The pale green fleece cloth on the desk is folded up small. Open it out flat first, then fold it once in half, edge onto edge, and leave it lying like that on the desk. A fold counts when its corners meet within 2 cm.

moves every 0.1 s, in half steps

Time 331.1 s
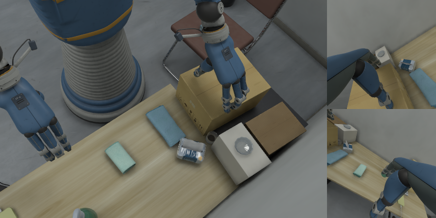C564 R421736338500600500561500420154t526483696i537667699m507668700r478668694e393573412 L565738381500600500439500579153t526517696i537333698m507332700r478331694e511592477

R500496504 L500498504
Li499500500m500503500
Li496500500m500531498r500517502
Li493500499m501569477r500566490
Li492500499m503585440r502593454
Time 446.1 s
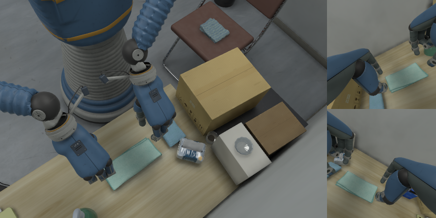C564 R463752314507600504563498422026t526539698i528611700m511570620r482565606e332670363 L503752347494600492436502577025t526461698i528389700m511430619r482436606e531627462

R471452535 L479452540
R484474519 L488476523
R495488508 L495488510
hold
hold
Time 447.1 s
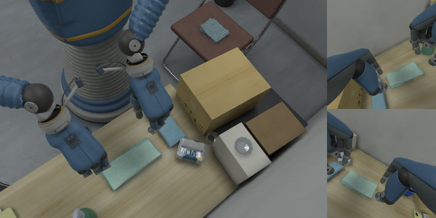C564 R460748317506600506563500422026t526539698i528611700m511570620r482565606e327668364 L501748351493600495437500577025t526461698i528389700m511430619r482436606e531622464

hold
hold
hold
hold
hold
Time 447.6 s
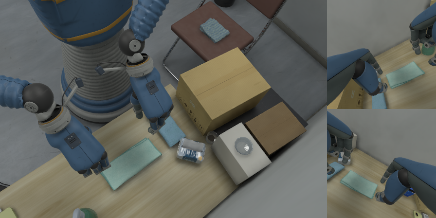C564 R460748317506600506563500422026t526539698i528611700m511570620r482565606e327668364 L501748351493600495437500577025t526461698i528389700m511430619r482436606e531622464

done
